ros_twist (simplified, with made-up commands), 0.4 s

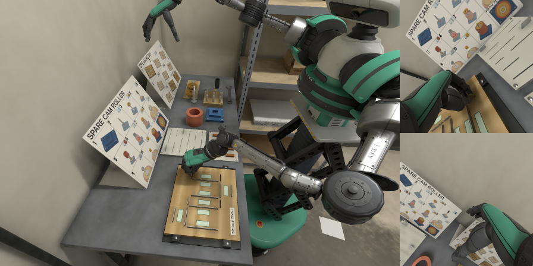R 655 -159 432, -3 1 -100, 100 0 -3, 96, tips 15 -12 123, 21 106 124, 4 106 125, -13 107 122, -28 104 102. L 525 186 45, 9 11 -99, -99 14 -8, 0, tips 15 -41 124, 23 -53 125, 5 -52 125, -10 -43 56, -22 -42 51. Base. Camera 506 624 657, -1 -73 -68, -100 -1 3

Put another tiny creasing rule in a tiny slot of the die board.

right_twist: {linear: {x: 0.000, y: 0.000, z: 0.000}, angular: {x: 0.00, y: 0.00, z: 0.00}}
right_gripper: {position: 0.096}
right_thumb: {thumb_x: 0.000, thumb_y: 0.000, thumb_z: 0.000}
right_index: {index_x: 0.000, index_y: 0.000, index_z: 0.000}
right_middle: {middle_x: 0.000, middle_y: 0.000, middle_z: 0.000}
right_ring: {ring_x: 0.000, ring_y: 0.000, ring_z: 0.000}
right_little: {little_x: 0.000, little_y: 0.000, little_z: 0.000}
left_twist: {linear: {x: -0.001, y: -0.001, z: -0.007}, angular: {x: -0.10, y: 0.00, z: 0.00}}
left_gripper: {position: 0.000}
left_thumb: {thumb_x: -0.003, thumb_y: 0.000, thumb_z: 0.000}
left_index: {index_x: 0.000, index_y: 0.000, index_z: 0.000}
left_middle: {middle_x: 0.000, middle_y: 0.000, middle_z: 0.000}
left_ring: {ring_x: 0.000, ring_y: 0.000, ring_z: 0.000}
left_little: {little_x: 0.000, little_y: 0.000, little_z: 0.000}
cmd_vel: {linear: {x: 0.000, y: 0.000}, angular: {z: 0.000}}
